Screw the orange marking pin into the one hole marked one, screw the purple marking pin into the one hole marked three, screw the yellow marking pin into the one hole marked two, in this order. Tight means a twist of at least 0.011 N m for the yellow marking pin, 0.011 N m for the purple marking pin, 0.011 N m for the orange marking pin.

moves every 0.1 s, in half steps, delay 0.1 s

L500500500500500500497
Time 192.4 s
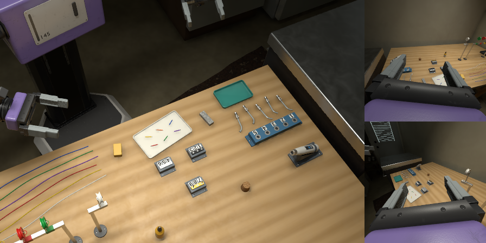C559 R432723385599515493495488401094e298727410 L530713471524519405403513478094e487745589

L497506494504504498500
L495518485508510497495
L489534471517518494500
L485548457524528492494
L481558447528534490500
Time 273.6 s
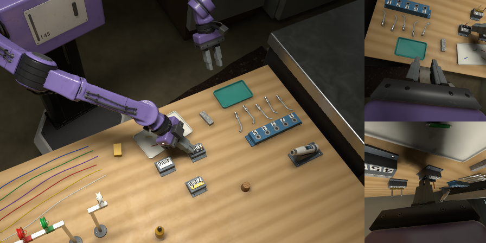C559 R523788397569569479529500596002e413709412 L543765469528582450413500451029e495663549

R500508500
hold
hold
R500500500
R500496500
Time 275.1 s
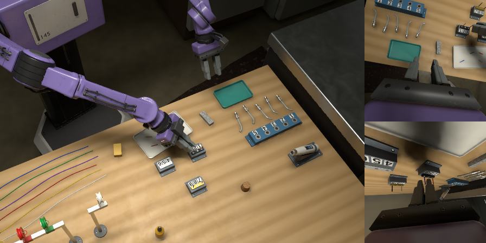C559 R523783397569570479530500595009e412706412 L541766457525587457413501451033e497663539

R408432497527514500500 L462512373523502513500
R388442498531518502515 L462516373523502513500
R375456497534520501500 L462520373520502513500
R371466496536520503504 L464524374520500513500
R367472497537522504500 L465528375520500513500
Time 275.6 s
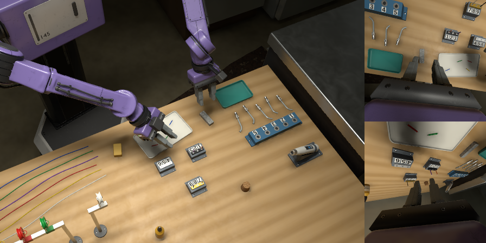C559 R504772396567573484540483590027e398690404 L534769432516595472413501451037e501669515

R365476499537522504500e382456460 L466532377523500513500
R365480499538524505500 L466534377523500513500
R365484499537524507500 L467536380522500512500
R365488499537524507500 L470532394517502511500
R364490497537524507503 L474528413513502509500
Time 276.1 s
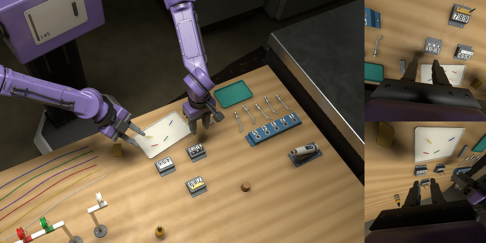C559 R476767394562578493555462575027e369681394 L528776406507599489413501451037e496691485

R364492497536524508500 L482518440509500505500
R368494498536524508500 L487512461506500503500
R390496502530520509500 L493506478
R417498502527520506500 L498504487501500501500
R449500502536540506500
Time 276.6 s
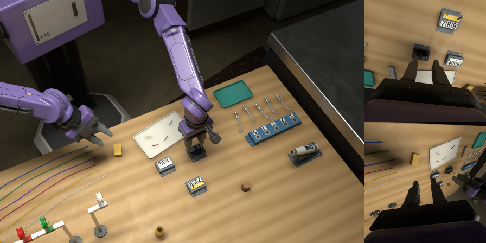C559 R453765393559581501566451557030e348683391 L525779397504600494413500451037e492703476

R475502501551566504500e480496506
R490502502564588504500
R497500500570598504500
R499500501572602504500 L500498500
R500500500574604503500
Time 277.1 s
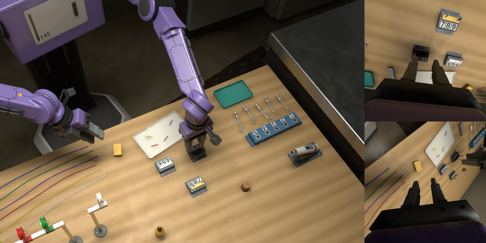C559 R449765394558582503582442500030e342683392 L525779397503600494413500451037e491705475

R500500500574606503500e510482509
R500500500574604503500
R500498500572604504500e515474514
R500500500572604504500
R500500500572604504500
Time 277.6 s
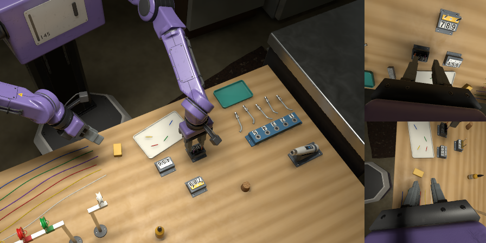C559 R449765394557582503554465423030e344680394 L525779397503600494413500451037e491705475

R500500500568600503500
R500500500551574501500
hold
hold
hold
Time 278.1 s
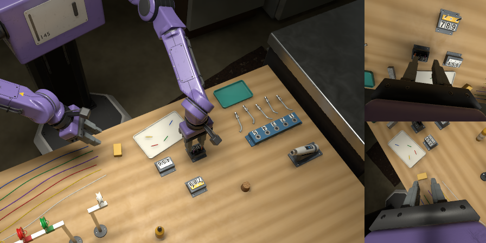C559 R449765394558582503506499400030e346676396 L525779397503600494413500451037e491704475

hold
hold
L499514501500500500472
L500526500
L499538499
L501542496
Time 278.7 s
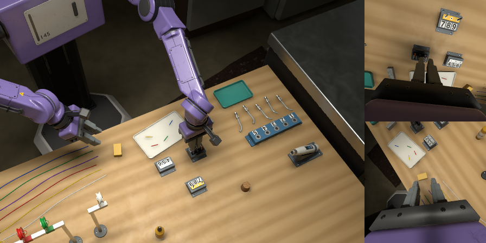C559 R449765394558582503505500400030e346676396 L525781397503600494413500451008e491705475

L501538496
L501530499
L501518499
hold
hold
